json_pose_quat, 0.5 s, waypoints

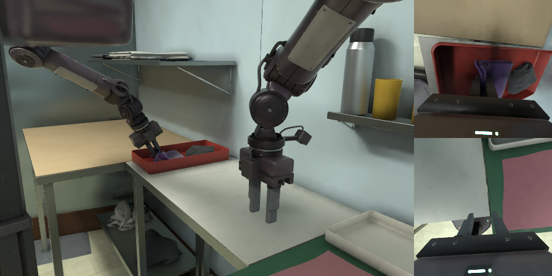R 316 -253 93, 0 0 -100, -23 -97 0, 42. L 491 385 34, 45 -9 -89, 87 -16 46, 10. Base. Camera -168 -621 388, 65 72 -24, 74 -67 0
{"right": {"position": [0.316, -0.253, 0.093], "rotation": [0.001, -0.993, 0.117, 0.002], "gripper": 0.042}, "left": {"position": [0.491, 0.385, 0.034], "rotation": [0.186, 0.748, 0.620, 0.149], "gripper": 0.010}, "base": [0.000, 0.000, 0.000]}

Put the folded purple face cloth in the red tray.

{"right": {"rotation": [0.002, -0.993, 0.117, 0.002]}, "left": {"position": [0.491, 0.385, 0.033], "rotation": [0.183, 0.748, 0.621, 0.145], "gripper": 0.033}}
